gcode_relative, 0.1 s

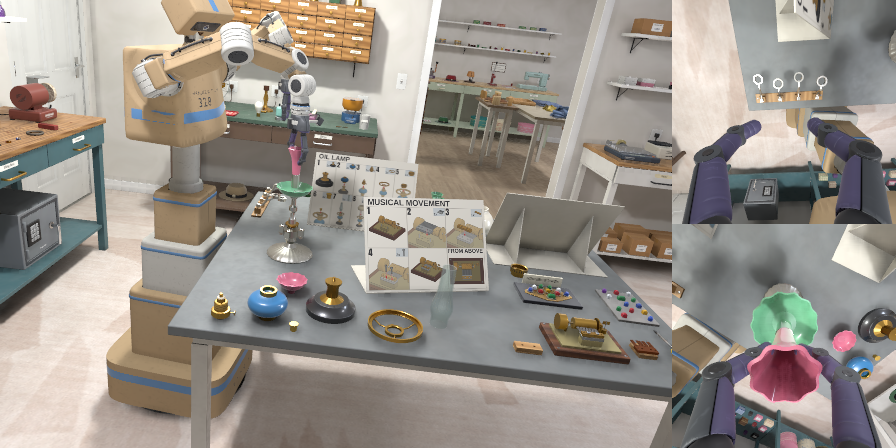R 461 -169 339, 1 -1 -100, 66 -75 1, 22, tips 0 -19 145, 0 19 146. L 299 288 392, 0 1 -100, 9 -100 -1, 52, tips 0 35 145, 0 -34 146. Base. Camera 817 -1772 766, -12 92 -36, 98 17 10

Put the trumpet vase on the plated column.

T1 G91 G1 X0.1 Y-0.9 Z-2.7 A0.0 B0.2 C0.0 S7.2
T2 G91 G1 X0.0 Y0.0 Z0.0 A0.0 B0.0 C0.0 S51.3
